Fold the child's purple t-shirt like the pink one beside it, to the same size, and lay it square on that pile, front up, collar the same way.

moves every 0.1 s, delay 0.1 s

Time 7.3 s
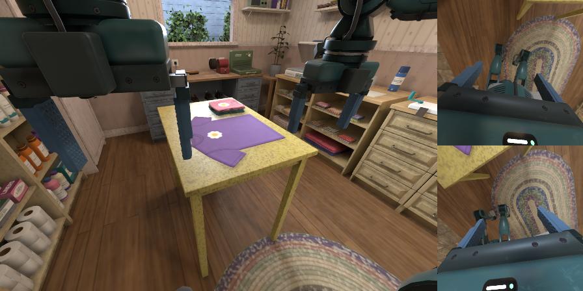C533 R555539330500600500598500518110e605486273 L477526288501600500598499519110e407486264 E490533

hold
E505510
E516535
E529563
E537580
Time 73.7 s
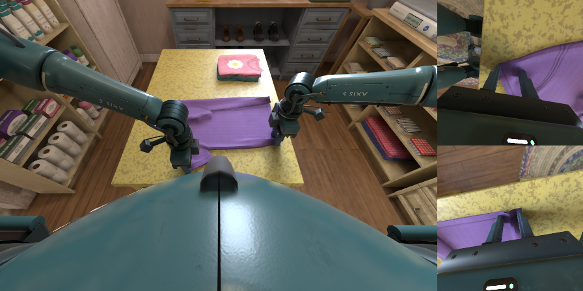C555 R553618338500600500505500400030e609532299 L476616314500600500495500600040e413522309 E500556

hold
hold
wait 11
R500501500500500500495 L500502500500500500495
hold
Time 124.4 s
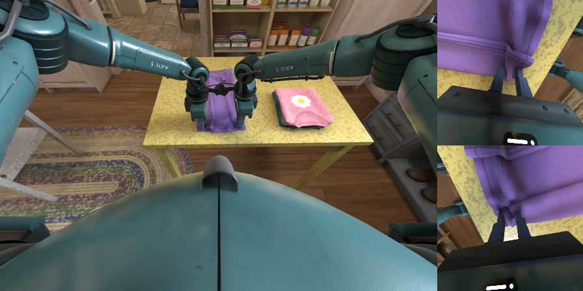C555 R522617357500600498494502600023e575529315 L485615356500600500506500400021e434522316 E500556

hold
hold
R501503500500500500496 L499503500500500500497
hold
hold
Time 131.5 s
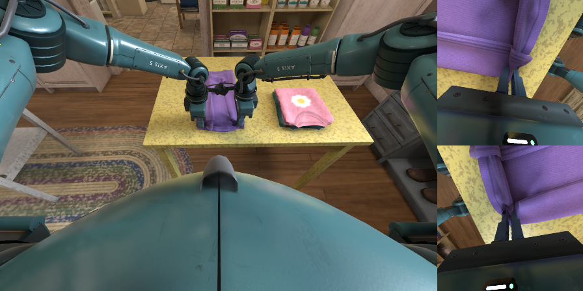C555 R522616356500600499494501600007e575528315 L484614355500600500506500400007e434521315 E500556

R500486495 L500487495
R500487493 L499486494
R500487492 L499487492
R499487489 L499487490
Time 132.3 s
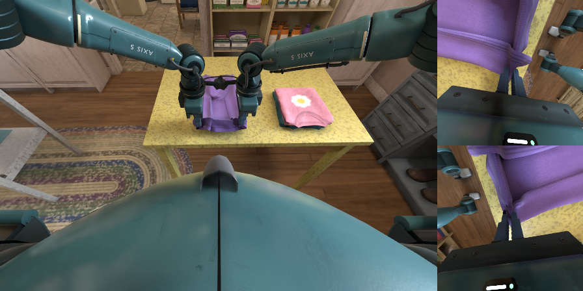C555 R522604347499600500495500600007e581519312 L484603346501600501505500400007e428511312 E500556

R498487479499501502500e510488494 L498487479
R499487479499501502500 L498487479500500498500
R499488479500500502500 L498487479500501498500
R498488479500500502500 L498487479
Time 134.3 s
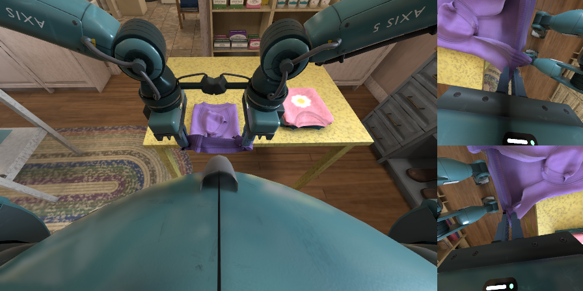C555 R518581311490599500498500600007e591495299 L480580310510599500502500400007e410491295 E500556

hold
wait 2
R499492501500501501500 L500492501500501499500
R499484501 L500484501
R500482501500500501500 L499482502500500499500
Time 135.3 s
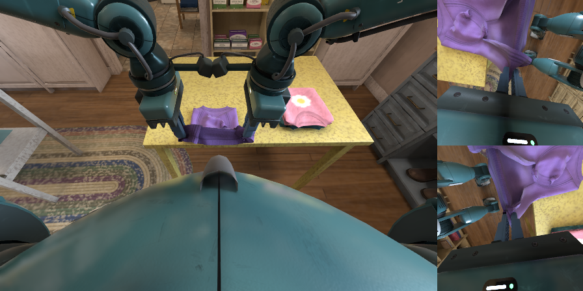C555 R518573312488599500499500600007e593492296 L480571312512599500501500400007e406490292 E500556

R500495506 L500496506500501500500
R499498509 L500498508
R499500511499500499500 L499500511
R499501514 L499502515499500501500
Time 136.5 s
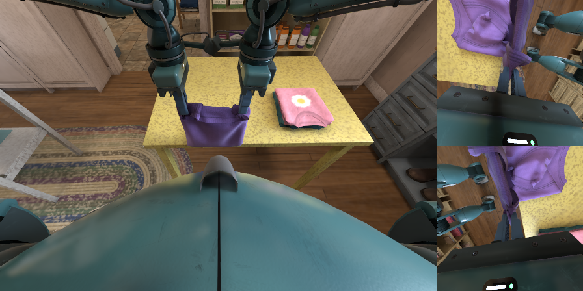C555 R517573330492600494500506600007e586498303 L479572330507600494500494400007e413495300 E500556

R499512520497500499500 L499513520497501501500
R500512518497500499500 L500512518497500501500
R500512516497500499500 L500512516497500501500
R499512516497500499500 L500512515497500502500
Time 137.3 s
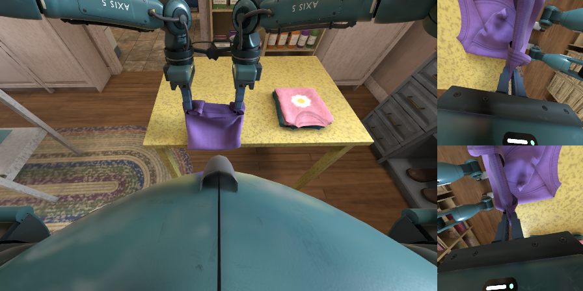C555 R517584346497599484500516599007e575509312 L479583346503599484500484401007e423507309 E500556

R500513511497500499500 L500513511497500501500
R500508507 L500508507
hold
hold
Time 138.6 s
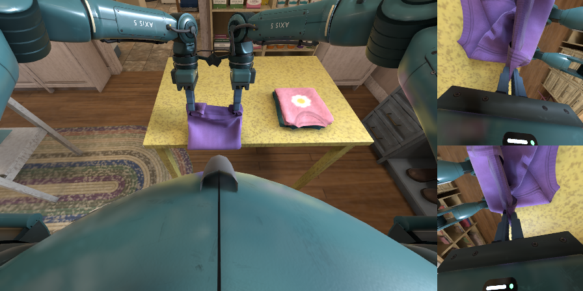C555 R517594354500596473501527596007e565520316 L479593354501596473500473404007e432518314 E500556

R500515508495501499500 L500515508495500500500
R500516507495501500500 L500516507496500500500
R500516507496500500500 L501516506496501500500
R500516506496500500500 L500516506496501500500
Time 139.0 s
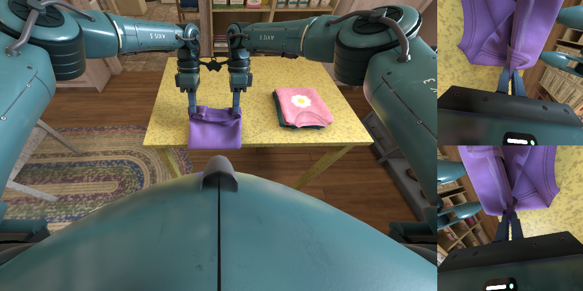C555 R517601357500594465501535594007e557529317 L479600357501594465499465406007e439526316 E500556

R499515505497500500500 L500515505497500500500
R499514504498500499500 L500513504498500500500
R500512503498501499500 L500511503498501500500
R500510502 L500509502
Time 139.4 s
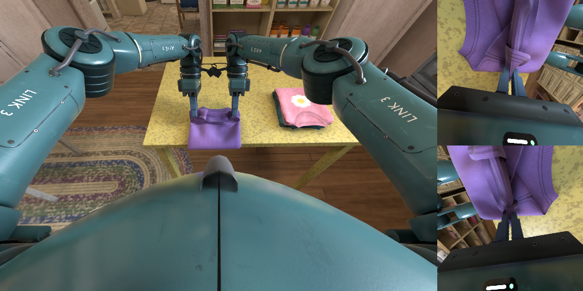C555 R517608360501592461502539592007e548538316 L479606359501592461498461408007e446535317 E500556

L500506502
R500501500
hold
hold
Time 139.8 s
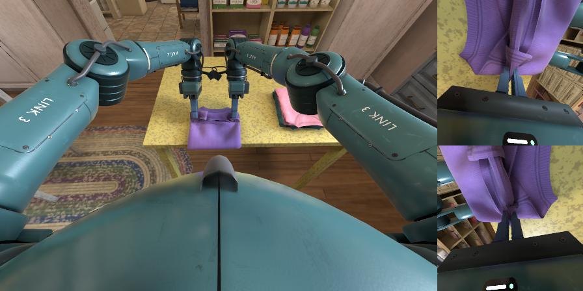C555 R517610360501592460502540591007e544542315 L479609360501592460498460409007e449538316 E500556

hold
R500500502502500500507 L500499501503500500507
R500500503505500500517 L500499503505500500517
R500499503507500500500 L500499504506500500500
R501499504507500500513 L500500504507500500510
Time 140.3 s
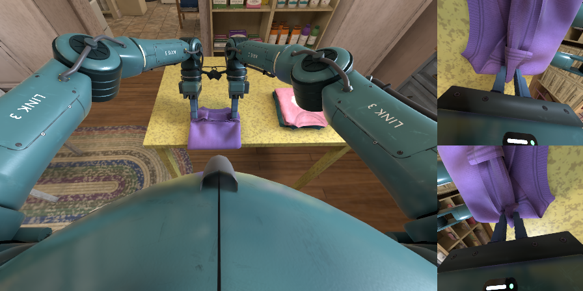C555 R517610361501593463502537593020e547540316 L479609361501593463498463407023e447536317 E500556

R500499505507500500500 L499500505507500500500
R499500505507500501508 L499500505507500500507
R500500506507500501500 L500499506507500500500
R501500506507500500500 L500500506506500500500
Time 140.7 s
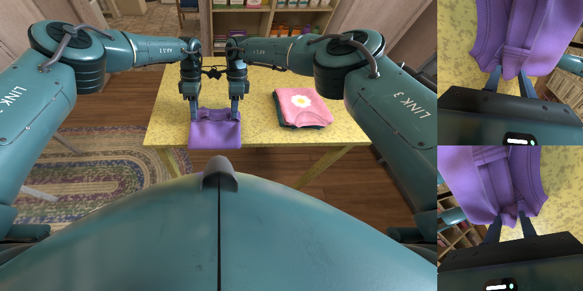C555 R517610363501596473502527596040e554534317 L479609363500596474498474404040e442531317 E500556

R500500507506500500500 L500500506506500500500
R499500507506500500500 L500500507507500500500
R499501508507500500500 L500501508507500500500
R500501509507500500500 L500501509507500500500
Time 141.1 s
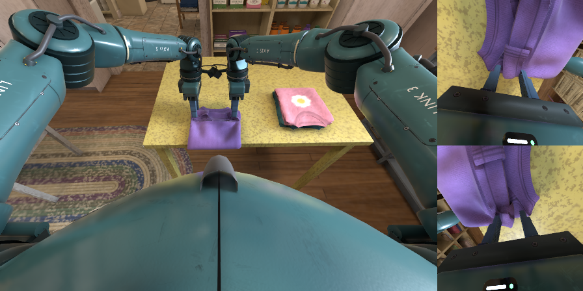C555 R517610366500598482502518598040e557531317 L479609365500598482498482402039e439529316 E500556

R501501510507500500500 L500501510507500500500e499493499
R500501510507500501500 L500501510507500500500
R500500509507500501500 L501501509507500500500
R500500509507500500500 L500501509507500500500
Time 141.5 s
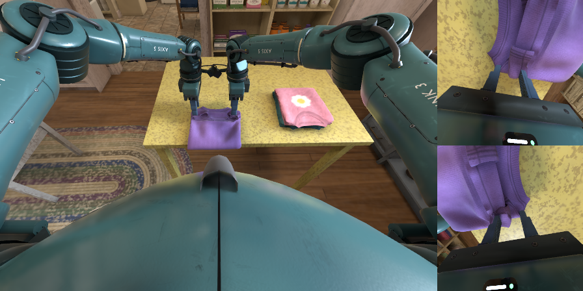C555 R517611370500600494502506600040e559530317 L479609370500600494498494400039e439526316 E500556

R499500509506500500500 L500500510506500500500e496503500
R499500510506500500500 L500500510506500500500e494504499
R500500510507500500500 L500501509507500500500
R500500509507500500500 L500500509507500500500
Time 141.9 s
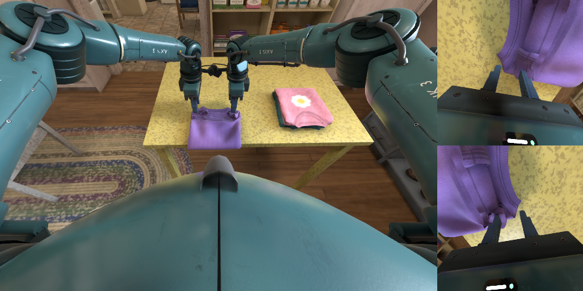C555 R516611374500600504502496600040e559529317 L479609374500600504498504400039e437527316 E500556

R500500509506500500500 L500499510506500500500
R500500510506500500500 L500500510506500500500
R500500510506500500500 L500500510506500500500
R500500509506500500500 L500500509506500500500
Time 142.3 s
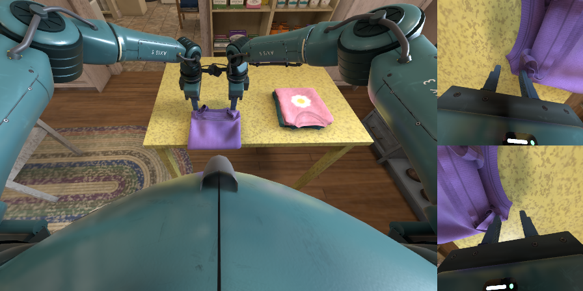C555 R516611379500599514502486599040e560527317 L479609378500599514498514401039e437526316 E500556

R499501509507500500500 L500500510507500500500
R500500509506500500500 L500500509506500500500
R500500506 L500500505
R500500503501500500500 L500500502501500500500
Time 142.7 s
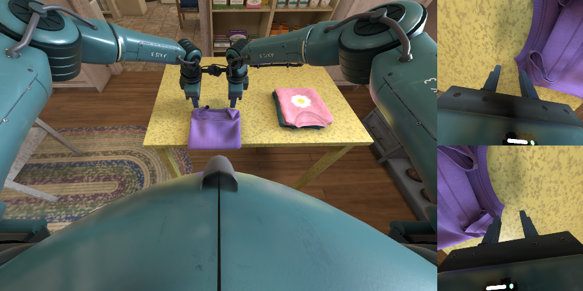C555 R516611382500597522502478597040e560527317 L478609382500597522498522403039e437525316 E500556

R500500500
hold
hold
hold
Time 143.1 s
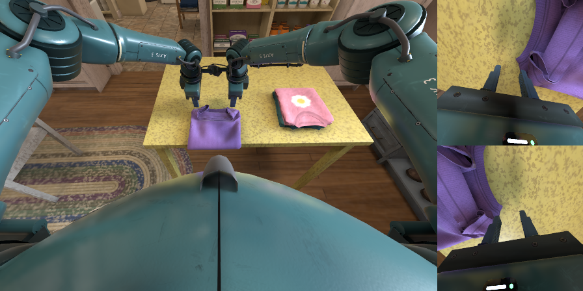C555 R516611383500597524501476597040e560527317 L478609383500597524498524403039e437525316 E500556

R500493501500500501503 L500493500500500499503
R500487502500500502505 L501487501500500498506
R500485501500500502500 L501485501500501498500
R499486501500499502505 L502487501500501498504
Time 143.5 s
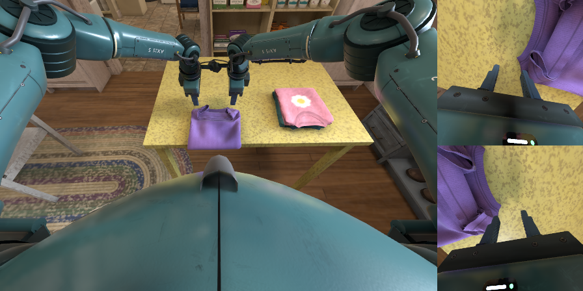C555 R516607384498597524502476597045e561525317 L479606383501597524498524403045e436524316 E500556

R499488501500499502500 L502488502500501498500
R499491500500500503506 L502491501500501497507
R498493498500500503500 L502492498500500497500
R496494495500499503509 L503494494500500497508
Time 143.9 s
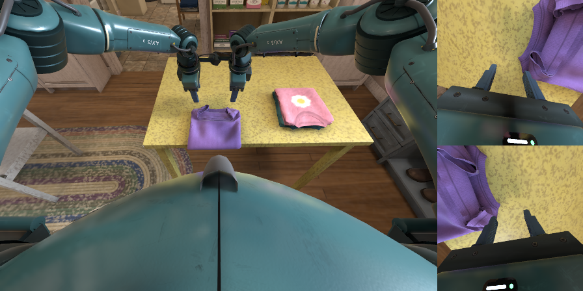C555 R516602384494597524502476597056e563523316 L479601384506597524498524403056e434522315 E500556

R495494489499499504500 L505494489499501496500
R496494484499499505509 L506495485499501496509
R496495482499499504500 L507496482499501496500
R495497481498499504506 L507496480498501495507
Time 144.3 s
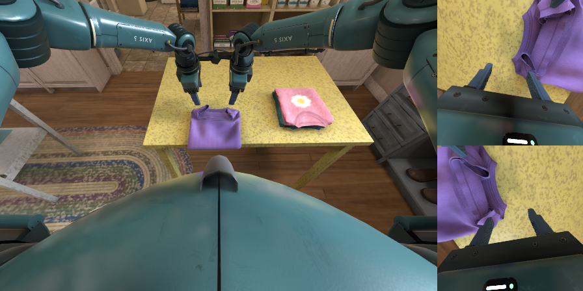C555 R514600378488597523502477597074e568519315 L482598378511597523498524403074e429519314 E500556

R495498482498499504500 L506497482498501496500
R496499483498499503505 L505499484498501497504
R496501484498499503500 L506501485498501497500
R496503486498499502504 L505503486498501497504
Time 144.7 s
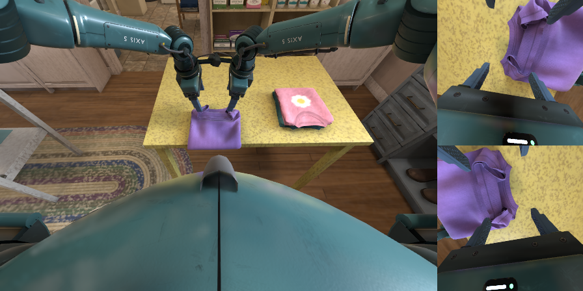C555 R512599370482596520502480598085e573517314 L485597371517596521498521402084e425516312 E500556

R497506487498500502500 L504506488498500498500
R498509488498500502500 L504509489498500499500
R498510491 L503510491
R498510494 L502510493499500499500
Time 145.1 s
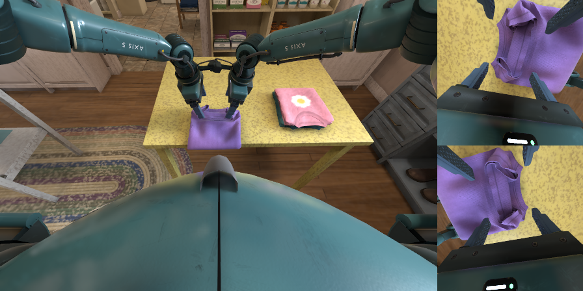C555 R511602365479596518502482598089e576517313 L487600365520596518498519402088e423516312 E500556

R498510496499500500500 L501510497
R499510498 L501510499
R500510500 L501510500
R500510501 L500510500
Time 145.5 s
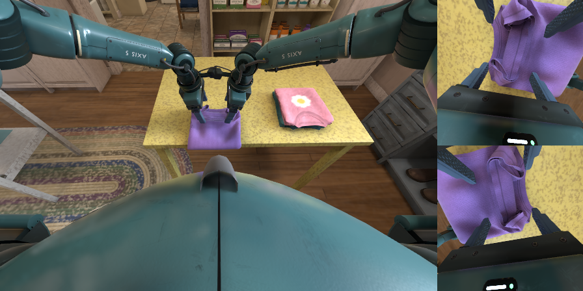C555 R510606363479596517502483599089e575519314 L487605364520596517498518402088e423518313 E500556

R499510500 L500511500
R500510500 L500511500
R500506500 L500507500
R500502500
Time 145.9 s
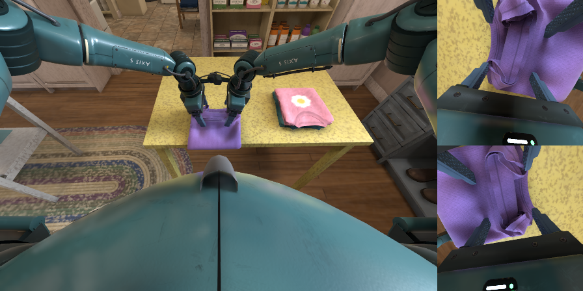C555 R510611363479596517502483599089e574521314 L487609364520596517498518402088e424521313 E500556

hold
hold
R500500504 L501500504
R500501507501500500500 L500501507501500500500
R500501508 L500501508
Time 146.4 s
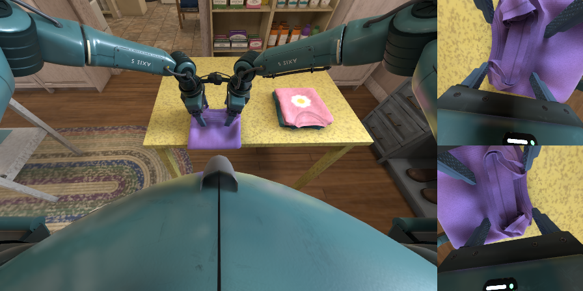C555 R510611365479596517502483599089e574522315 L487610365520596518498518402088e425522313 E500556

R500500508501500500500 L500500508501500500500
R499500507 L500500507502500500500
R500500507502500500500 L500500507
R500499508 L500500508501500500500
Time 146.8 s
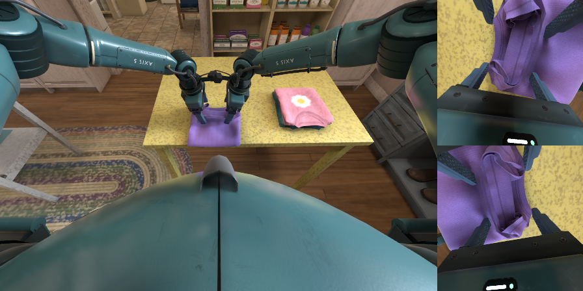C555 R510611368479596518502482598089e573524315 L487610368520596519498520402088e426523314 E500556

R500499508 L500500508501500500500
R500500507501500500500 L500500507501500500500
R500500507 L500499507502500500500
R500499507502500500500 L500499507
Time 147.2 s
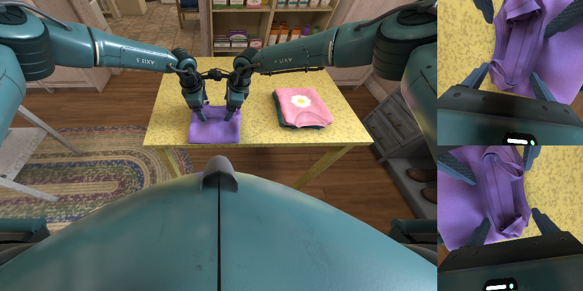C555 R510611371479596520502480598089e572524315 L487610372520596521498522402088e427524314 E500556

R500500507 L500500508501500500500
R501500508501500500500 L500500507501500500500
R501500507 L499500507
R500499507501500500500 L499499507502500500500
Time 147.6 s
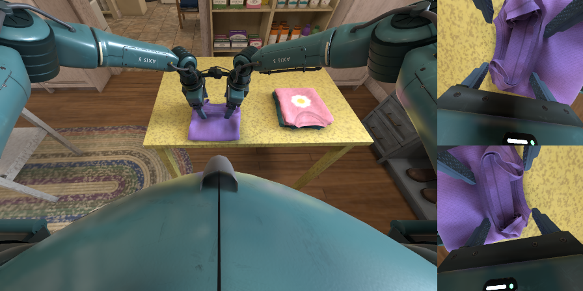C555 R510611374479595522502478598089e571526316 L487609375520595523498523403088e428525315 E500556

R500499506502500500500 L500499507
hold
R501500502 L500500501
hold
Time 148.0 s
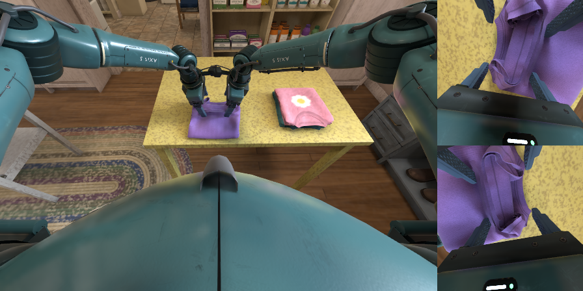C555 R510610376479595524502476597089e570526316 L487609377520595524498525403088e428526315 E500556

hold
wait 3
R500500497499500500500 L500501498
R500501494 L500501495499500500500
R500501494499500500500 L500501493
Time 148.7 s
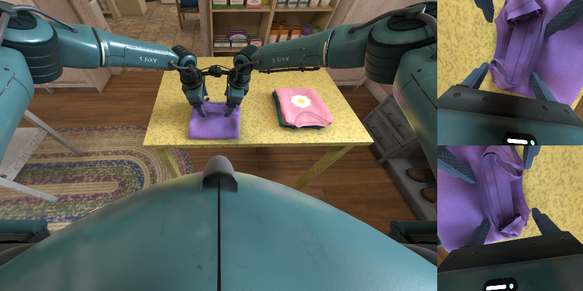C555 R510611376479595523502477597089e570526316 L487609377520595524498525403088e428526315 E500556

R500501493 L500501493499500500500
R500501492499500500500 L500501493499500500500
R500501492 L500501492498500500500
R500501492498500500500 L500501491
